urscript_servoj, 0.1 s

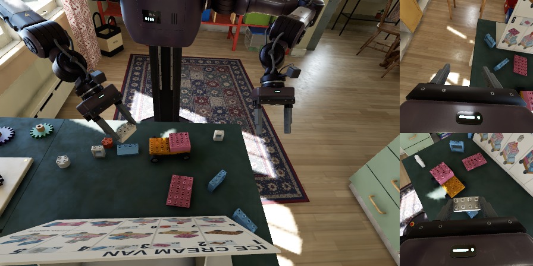R joints 101 60 -116 118 -30 1 -95, 500 -91 101, 34 59 -73, 87 -50 0, 62. L joints 63 84 -64 124 -54 -31 -58, 534 341 149, 70 6 -71, 9 -100 0, 77. Torso joints 623. Base. Camera 942 61 553, -69 12 -72, 6 99 10
servoj([1.7615, 1.0486, -2.0174, 2.0554, -0.5278, 0.0155, -1.6562]) # right
rq_move(111) # right
servoj([1.1003, 1.4704, -1.1173, 2.1581, -0.9408, -0.5483, -1.0083]) # left
rq_move(77) # left
set_torso([0.623])
set_base([0.000, 0.000, 0.0000])

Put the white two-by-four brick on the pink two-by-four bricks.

servoj([1.7556, 0.9454, -2.0136, 1.9760, -0.5208, 0.1271, -1.7320]) # right
rq_move(134) # right
servoj([1.0988, 1.4712, -1.1186, 2.1581, -0.9370, -0.5487, -1.0101]) # left
